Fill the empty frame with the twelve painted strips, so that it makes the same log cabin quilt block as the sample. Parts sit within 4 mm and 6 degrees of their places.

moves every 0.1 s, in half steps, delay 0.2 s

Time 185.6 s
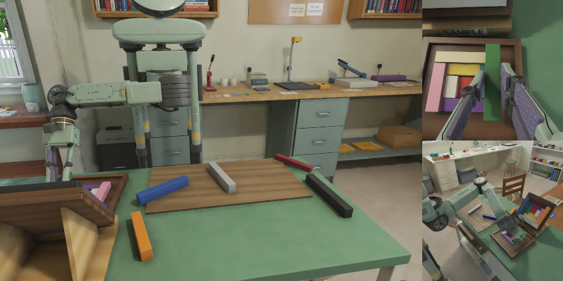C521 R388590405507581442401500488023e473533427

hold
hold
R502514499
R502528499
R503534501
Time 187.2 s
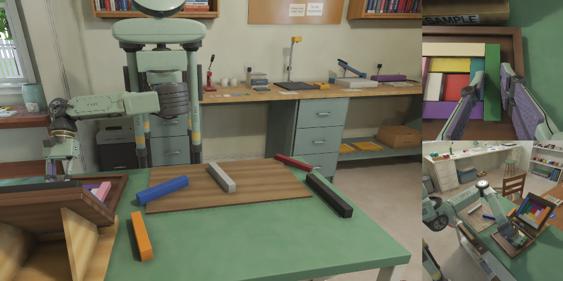C521 R386600405505581442400500490024e472538426

hold
hold
R500478500
R506458499
R535450493498496501500
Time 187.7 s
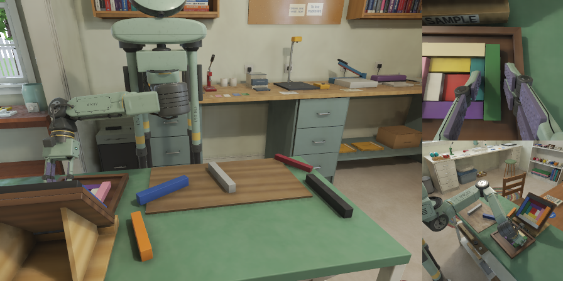C521 R386599405506581442400500490035e472538426

R564458490500492500500e562486521
R553476491e549520512
R521492497e520554498
R502500499499500498500e498572489
Re494576490
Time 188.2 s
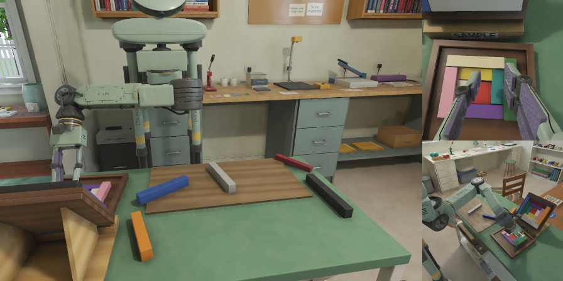C521 R396589403507581442401499487035e481535430

Re489574490
Re485574495
R500502500500500500504e487572498
R535496496500496500500e528516511
R584488489499492498500e585444533
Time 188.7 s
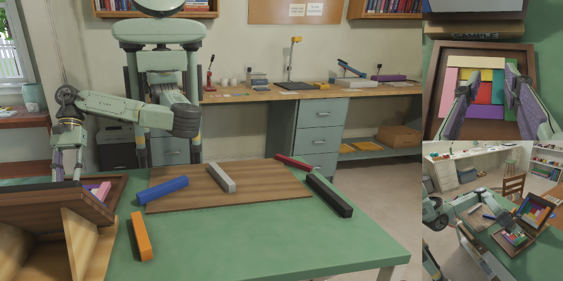C521 R396589403507581442401500487035e480554428

R620482486497488499500e617406556
R628488491500486500500e617442567
R627490494503486501500
R629490497502486499500
R628494503500486500500
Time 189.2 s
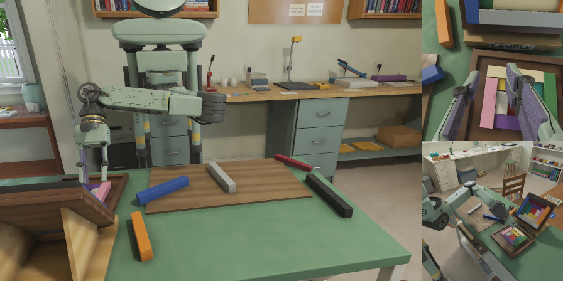C521 R420587401512581442402500479039e499547437

R627494506500486500500
R626496508500486500500
R624496512501486497500
R627498517501486497500
R624498521500486500500
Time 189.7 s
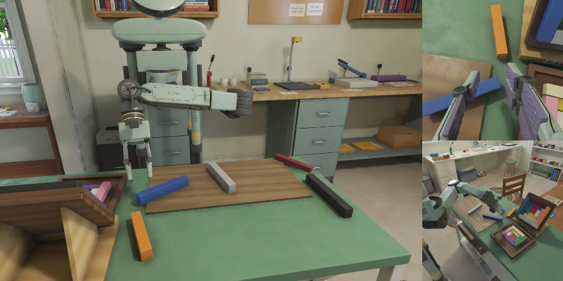C521 R452585402519581444406499467039e524548461

R623498526500486500500
R625500530500486500500
R620500533502486499500
R619500536500486500500
R620500540499486498500
